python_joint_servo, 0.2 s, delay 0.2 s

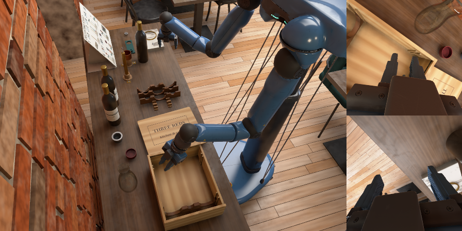R joints 41 15 97 -11 -108 -116, 398 -544 160, -7 -18 -98, 95 -31 -1, 91. L joints 10 4 112 0 -89 21, 540 297 184, 45 8 -89, 48 -86 16, 27. Torso joints 791. Base. Camera 595 856 1264, -10 -60 -79, -99 16 0
right.servo_j([0.714, 0.267, 1.686, -0.190, -1.878, -2.030])
right.gripper.move(0.091)
left.servo_j([0.173, 0.073, 1.954, -0.003, -1.550, 0.372])
left.gripper.move(0.027)
torso.move(0.791)
base.move(0.000, 0.000, 0.000)

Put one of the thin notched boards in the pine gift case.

right.servo_j([0.725, 0.278, 1.659, -0.184, -1.865, -2.037])
left.servo_j([0.154, 0.073, 1.960, -0.017, -1.556, 0.386])
base.move(0.003, -0.024, -0.034)
